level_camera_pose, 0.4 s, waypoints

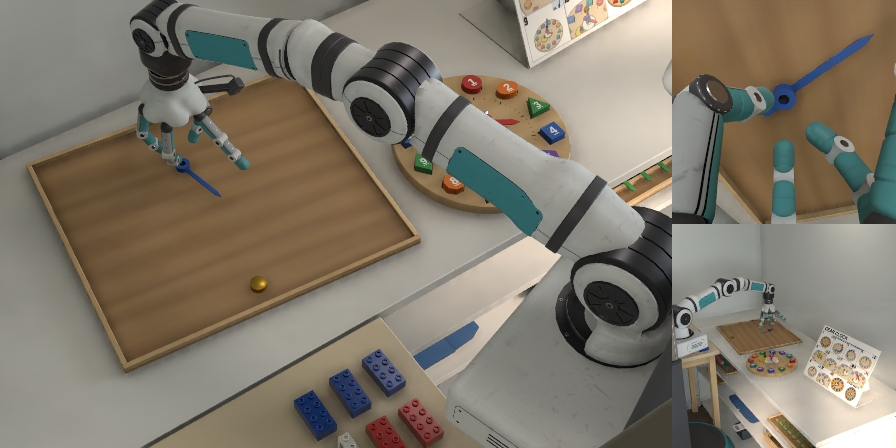R -234 1253 1131, 0 100 0, -70 0 -71, 36, tips 0 -26 146, 113 -37 129, 15 21 146, -16 21 147, -113 -36 129. Base. Camera 1316, 1 79 61, 100 -2 0
R441813533500600500430500429036t500500500i500500500m500500500r500500500l500500500 B500500500

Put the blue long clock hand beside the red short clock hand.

R441816533501600500430500428034m500499500r501499500l501500501
